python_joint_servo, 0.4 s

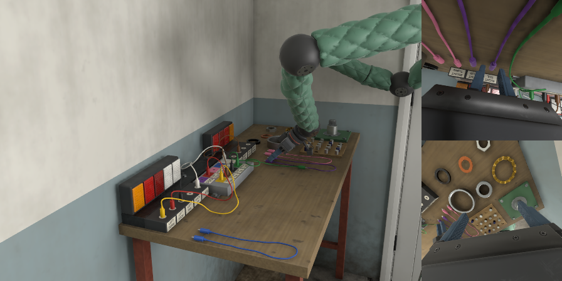R joints 50 5 -36 79 34 -116 39, 888 5 255, 0 0 -100, 0 -100 0, 110. L joints 76 53 -121 107 12 -64 -63, 749 372 27, 65 27 -71, -38 92 0, 29. Torso joints 901. Camera -274 1626 604, 71 -64 -30, -67 -74 -3
right.servo_j([0.874, 0.094, -0.636, 1.377, 0.593, -2.028, 0.677])
right.gripper.move(0.110)
left.servo_j([1.319, 0.916, -2.116, 1.863, 0.215, -1.113, -1.101])
left.gripper.move(0.029)
torso.move(0.901)

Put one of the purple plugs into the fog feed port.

right.servo_j([0.873, 0.095, -0.636, 1.380, 0.593, -2.029, 0.678])
left.servo_j([1.304, 0.907, -2.114, 1.837, 0.205, -1.098, -1.094])
